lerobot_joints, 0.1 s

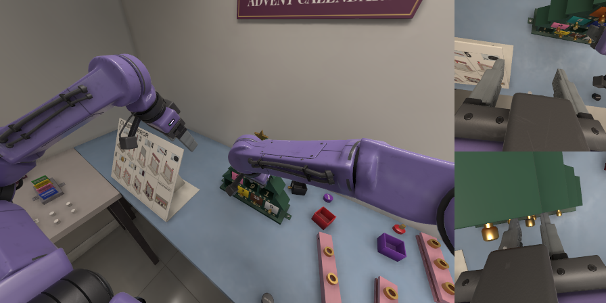R joints 138 -13 51 83 -40 -69 110, 525 80 1032, 45 -12 -88, -25 -97 0, 30. L joints 155 77 63 120 -38 -110 64, 439 298 1200, 45 -12 -88, -25 -97 0, 72. Torso joints 739. Base. Camera 130 33 1467, 72 30 -62, 38 -93 0
{"right_j1.pos": 138.1, "right_j2.pos": -13.2, "right_j3.pos": 50.5, "right_j4.pos": 83.2, "right_j5.pos": -40.2, "right_j6.pos": -69.4, "right_j7.pos": 110.2, "right_grip.pos": 32, "left_j1.pos": 154.7, "left_j2.pos": 76.9, "left_j3.pos": 63.3, "left_j4.pos": 120.0, "left_j5.pos": -37.6, "left_j6.pos": -109.6, "left_j7.pos": 64.2, "left_grip.pos": 77, "t1.pos": 739.4, "forward.pos": 0.0, "left.pos": 0.0, "turn_left.pos": 0.0}

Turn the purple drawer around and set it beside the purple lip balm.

{"right_j1.pos": 138.4, "right_j2.pos": -13.3, "right_j3.pos": 50.6, "right_j4.pos": 83.6, "right_j5.pos": -40.2, "right_j6.pos": -69.3, "right_j7.pos": 110.5, "right_grip.pos": 32, "left_j1.pos": 154.7, "left_j2.pos": 76.9, "left_j3.pos": 63.3, "left_j4.pos": 120.0, "left_j5.pos": -37.6, "left_j6.pos": -109.6, "left_j7.pos": 64.2, "left_grip.pos": 77, "t1.pos": 739.4, "forward.pos": 0.0, "left.pos": 0.0, "turn_left.pos": 0.0}
